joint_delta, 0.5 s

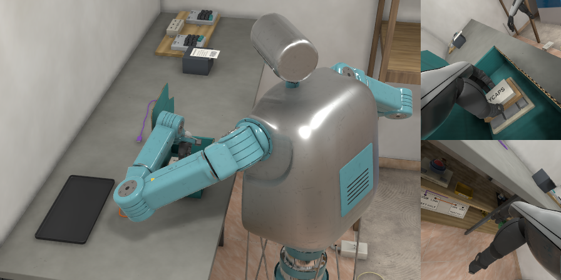R joints -35 53 11 134 22 -51 38, 332 -357 743, 0 0 -100, 100 0 0, 96, tips 15 -12 123, 21 106 124, 4 106 125. L joints 60 45 -59 128 61 -71 11, 416 90 877, 0 1 -100, -49 87 1, 38, tips 15 -20 124, 21 -73 125, 4 -73 125. Torso joints 243. Base. Camera -700 1307 2026, 53 -65 -54, -77 -64 1

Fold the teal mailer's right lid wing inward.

Rt500500500i500500500m500500500 L545491522518544453523516t500508500i500492500m500492500
